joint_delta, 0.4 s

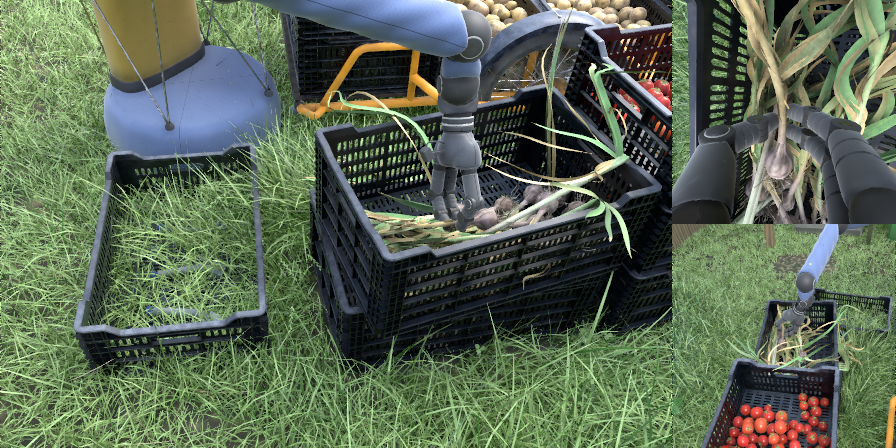R joints 83 18 -103 59 -73 -27 -21, 1036 -218 399, 34 -35 -88, -81 36 -46, 6, tips 0 -17 175, 15 10 177, -15 12 177. Torso joints 313. Camera 1357 -1059 1251, -42 57 -71, 79 61 2

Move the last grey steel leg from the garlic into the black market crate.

R497508504504513495508494t500504498i500497499m500495498
